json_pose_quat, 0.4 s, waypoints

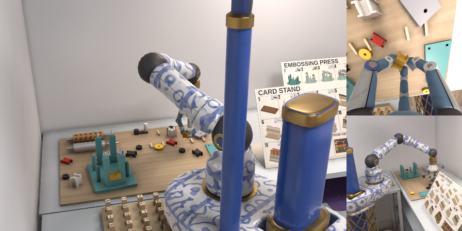R 487 -291 83, 1 0 -100, -97 -23 0, 21, tips 0 -29 151, 12 5 146, -11 6 146. Base. Camera -634 921 935, 64 -64 -43, -71 -70 -1
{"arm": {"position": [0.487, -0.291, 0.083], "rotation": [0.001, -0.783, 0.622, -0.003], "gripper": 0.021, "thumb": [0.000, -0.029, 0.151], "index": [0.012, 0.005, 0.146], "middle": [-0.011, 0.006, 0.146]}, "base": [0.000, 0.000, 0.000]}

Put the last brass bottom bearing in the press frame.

{"arm": {"position": [0.515, -0.234, 0.161], "rotation": [0.000, -0.903, 0.429, -0.001], "gripper": 0.006, "thumb": [0.000, -0.022, 0.149], "index": [0.013, 0.002, 0.146], "middle": [-0.011, 0.000, 0.145]}}
